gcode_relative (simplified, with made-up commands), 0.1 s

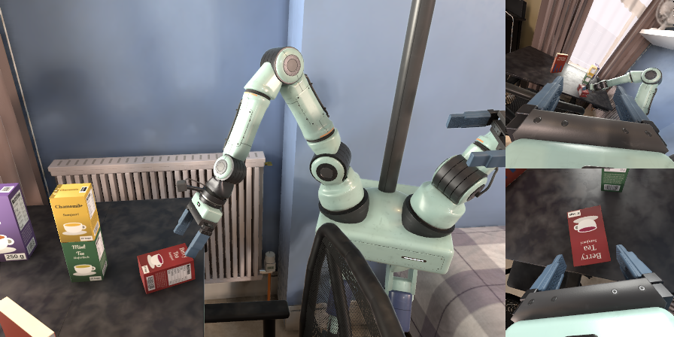R 269 -500 893, 38 -43 -82, -74 -67 1, 94. L 261 88 1253, 29 -96 -7, -90 -29 33, 94. Camera 1016 -91 1530, -85 -26 -45, -29 96 1

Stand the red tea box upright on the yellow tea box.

T1 G91 G1 X0.0 Y0.0 Z0.0 A0.0 B0.0 C0.0 S94.0
